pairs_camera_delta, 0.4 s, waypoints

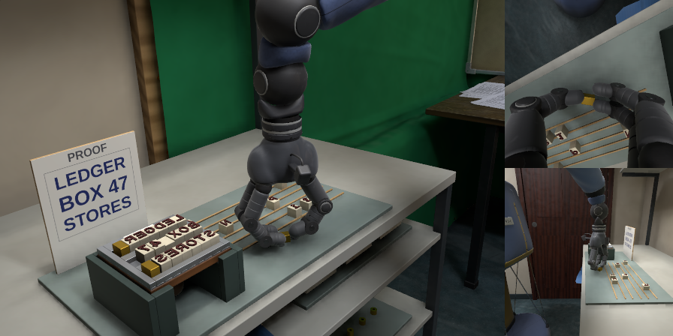R 54 116 791, 5 93 37, -96 14 -23, 13, tips 0 -19 158, 15 14 159, -15 18 160. Base. Camera 421, -5 -93 -37

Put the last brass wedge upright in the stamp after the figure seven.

position x=+15 y=-24 z=-20 grip=-13 thumb thumb_x=+0 thumb_y=+2 thumb_z=-1 index index_x=+0 index_y=+0 index_z=+0 middle middle_x=+0 middle_y=-4 middle_z=-2 | base forward=+0 left=+0 turn_left=+0.0
